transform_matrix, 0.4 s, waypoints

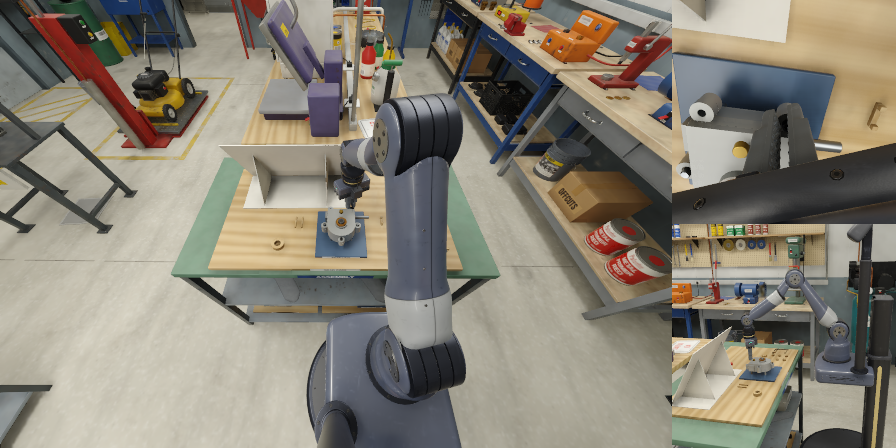R 542 102 98, 0 -1 -100, 42 -91 1, 10. Base. Head 0 54. Camera 14 154 714, 58 0 -81, 0 -100 0
matrix: 0.907 0.421 -0.001 0.542 0.421 -0.907 -0.007 0.102 -0.004 0.006 -1.000 0.098; gripper: 0.010
base: 0.000 0.000 0.000
head: 0.002 0.948

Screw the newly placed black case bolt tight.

matrix: 0.951 -0.309 -0.006 0.542 -0.309 -0.951 -0.006 0.095 -0.004 0.007 -1.000 0.098; gripper: 0.000
